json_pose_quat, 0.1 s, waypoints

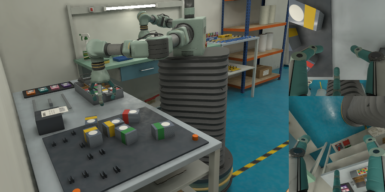R 384 -203 199, 0 0 -100, 10 100 0, 142, tips 0 -82 147, 71 41 147, -71 41 147. L 357 581 99, 1 -1 -100, 99 -16 1, 80, tips 0 49 147, 42 -24 146, -42 -24 146. Base. Camera -178 1504 478, 31 -89 -34, -95 -31 -8
{"right": {"position": [0.384, -0.203, 0.199], "rotation": [0.001, 0.048, 0.999, 0.002], "gripper": 0.142, "thumb": [0.000, -0.082, 0.147], "index": [0.071, 0.041, 0.147], "middle": [-0.071, 0.041, 0.147]}, "left": {"position": [0.357, 0.581, 0.099], "rotation": [0.004, 0.762, 0.648, 0.000], "gripper": 0.080, "thumb": [0.000, 0.049, 0.147], "index": [0.042, -0.024, 0.146], "middle": [-0.042, -0.024, 0.146]}, "base": [0.000, 0.000, 0.000]}

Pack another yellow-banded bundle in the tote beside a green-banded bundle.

{"right": {"position": [0.385, -0.204, 0.200], "rotation": [0.000, 0.044, 0.999, 0.001]}, "left": {"position": [0.268, 0.689, 0.099], "rotation": [0.002, 0.878, 0.478, -0.002], "gripper": 0.081, "index": [0.041, -0.023, 0.146], "middle": [-0.041, -0.024, 0.146]}, "base": [0.000, 0.001, 0.000]}
